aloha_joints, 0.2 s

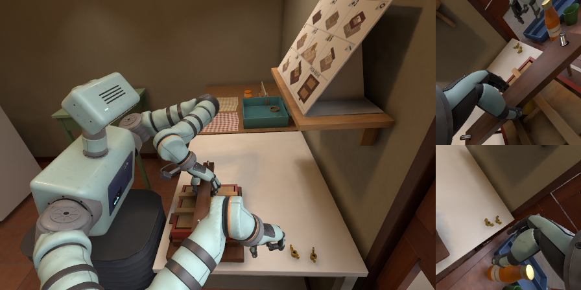R joints 87 74 -52 108 97 -85 65, 600 -209 919, -1 1 -100, 96 28 -1, 37, tips 13 6 105, 13 74 106, 5 37 62. L joints 115 38 -68 124 120 -129 155, 424 -18 926, -7 1 -100, -100 0 7, 39, tips 12 -12 105, 16 -63 105, 4 -63 106. Torso joints 119. Base. Camera 541 -542 1455, -10 83 -55, 99 6 -8
[2.009, 0.657, -1.187, 2.164, 2.095, -2.252, 2.704, 0.48, 0.012, -0.012, 0.105, 0.016, -0.063, 0.105, 0.004, -0.063, 0.106, 1.518, 1.293, -0.905, 1.889, 1.702, -1.478, 1.141, 0.46, 0.013, 0.006, 0.105, 0.013, 0.074, 0.106, 0.005, 0.037, 0.062, 0.119, 0.000, 0.000, 0.000]

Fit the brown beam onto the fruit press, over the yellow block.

[2.023, 0.662, -1.181, 2.155, 2.110, -2.249, 2.694, 0.55, 0.013, -0.008, 0.105, 0.016, -0.067, 0.105, 0.004, -0.068, 0.106, 1.505, 1.139, -0.900, 1.673, 1.674, -1.402, 0.873, 0.29, 0.013, 0.017, 0.105, 0.013, 0.067, 0.106, 0.005, 0.037, 0.062, 0.119, 0.000, 0.000, 0.000]
